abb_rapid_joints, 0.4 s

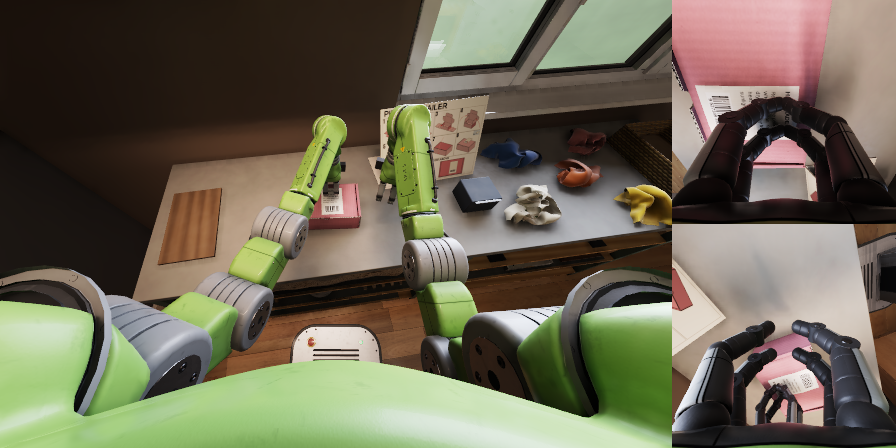R joints -5 -2 80 36 118 150 -39, 538 -161 170, 0 0 -100, -95 31 0, 18, tips 18 -17 147, 18 17 147, -18 17 146, -18 -17 146. L joints -19 30 37 34 43 -125 -116, 613 20 96, 2 0 -100, 100 3 2, 0, tips 19 3 145, 18 -6 145, -18 -4 145, -18 5 145. Torso joints 714. Base. Head 0 60. Camera 95 0 744, 50 0 -87, 0 -100 0
T_ROB_R: MoveAbsJ [-4.5,-2.0,79.9,35.6,118.4,150.0,-39.1], vmax, fine, tool0;
T_ROB_R: g_MoveTo 17.6;
T_ROB_R: Set_thumb [18.4,-17.0,146.8];
T_ROB_R: Set_index [18.4,16.6,146.6];
T_ROB_R: Set_middle [-18.4,17.3,146.4];
T_ROB_R: Set_ring [-18.4,-16.8,146.4];
T_ROB_L: MoveAbsJ [-18.7,29.6,37.5,34.3,43.3,-124.9,-115.7], vmax, fine, tool0;
T_ROB_L: g_MoveTo 0.0;
T_ROB_L: Set_thumb [18.9,2.6,144.5];
T_ROB_L: Set_index [18.4,-6.3,144.9];
T_ROB_L: Set_middle [-18.4,-3.8,144.7];
T_ROB_L: Set_ring [-18.4,5.4,144.6];
Set_torso [714.1];
Set_base [0.0,0.0,0.0];
Set_head [0.1,60.1];

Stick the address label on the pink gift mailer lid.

T_ROB_R: MoveAbsJ [-4.6,-1.0,78.9,35.4,118.6,149.5,-38.8], vmax, fine, tool0;
T_ROB_R: g_MoveTo 17.1;
T_ROB_R: Set_index [18.4,16.3,146.3];
T_ROB_R: Set_middle [-18.4,17.4,146.2];
T_ROB_R: Set_ring [-18.4,-16.5,146.6];
T_ROB_L: MoveAbsJ [-18.5,29.9,35.5,33.9,42.7,-123.1,-116.9], vmax, fine, tool0;
T_ROB_L: Set_thumb [18.8,-21.3,129.2];
T_ROB_L: Set_index [18.4,30.0,120.5];
T_ROB_L: Set_middle [-18.4,30.7,120.1];
T_ROB_L: Set_ring [-18.4,-29.5,121.4];
Set_torso [713.1];
Set_base [0.0,-0.1,0.0];
